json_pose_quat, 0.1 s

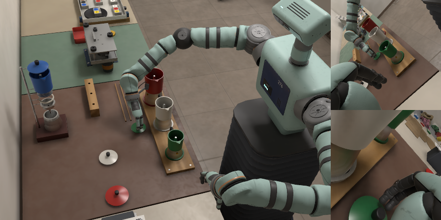R 572 -207 32, -1 0 -100, 0 100 0, 33, tips 13 17 104, 18 62 105, 3 62 105. L 465 329 258, 0 0 -100, -8 100 0, 81, tips 12 7 104, 17 -86 105, 4 -87 106. Base. Camera 796 832 1177, -22 -67 -70, -96 28 4
{"right": {"position": [0.572, -0.207, 0.032], "rotation": [0.003, -0.001, -1.000, 0.001], "gripper": 0.033, "thumb": [0.013, 0.017, 0.104], "index": [0.018, 0.062, 0.105], "middle": [0.003, 0.062, 0.105]}, "left": {"position": [0.465, 0.329, 0.258], "rotation": [0.001, -0.038, 0.999, 0.000], "gripper": 0.081, "thumb": [0.012, 0.007, 0.104], "index": [0.017, -0.086, 0.105], "middle": [0.004, -0.087, 0.106]}, "base": [0.000, 0.000, 0.000]}

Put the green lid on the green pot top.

{"right": {"position": [0.573, -0.207, 0.031], "rotation": [0.002, -0.001, -1.000, 0.001], "gripper": 0.029, "thumb": [0.013, 0.020, 0.104], "index": [0.018, 0.060, 0.105], "middle": [0.003, 0.059, 0.105]}, "left": {"thumb": [0.012, 0.008, 0.104], "middle": [0.004, -0.087, 0.105]}}
